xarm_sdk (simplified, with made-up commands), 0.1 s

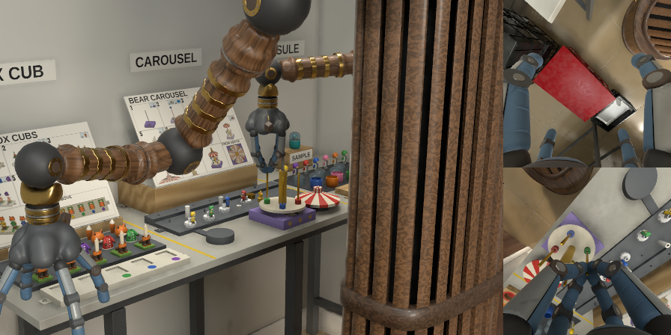R 595 -201 967, 0 -1 -100, 100 8 0, 0, tips 0 -10 178, 11 0 179, 0 10 179, -9 0 179. L 249 653 900, 0 0 -100, 0 -100 0, 195, tips 0 110 179, 110 0 179, 0 -110 179, -110 0 179. Base. Camera -886 1140 1487, 73 -63 -25, -65 -76 0
right.set_servo_cartesian([595.3, -201.0, 966.5, -179.8, 0.3, 94.4])
right.set_gripper_position(1)
right.move_thumb(0.0, -10.3, 178.2)
right.move_index(10.5, -0.3, 178.7)
right.move_middle(0.3, 9.5, 178.5)
right.move_ring(-9.3, -0.4, 178.7)
left.set_servo_cartesian([249.3, 652.8, 900.5, -179.9, 0.1, 0.0])
left.set_gripper_position(850)
left.move_thumb(0.0, 109.7, 178.8)
left.move_index(109.8, 0.0, 178.8)
left.move_middle(0.0, -109.8, 178.8)
left.move_ring(-109.8, 0.0, 178.8)
base.move(0.0, 0.0, 0.0)

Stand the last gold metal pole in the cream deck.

right.set_servo_cartesian([594.9, -200.9, 959.9, -180.0, 0.3, 94.4])
right.set_gripper_position(0)
right.move_thumb(0.0, 1.4, 171.2)
right.move_index(-7.6, 0.5, 167.7)
right.move_middle(0.4, -8.6, 167.4)
right.move_ring(8.6, 0.5, 167.6)
left.set_servo_cartesian([249.2, 652.8, 900.4, -179.9, 0.1, 0.0])
base.move(-0.1, 0.0, 0.0)
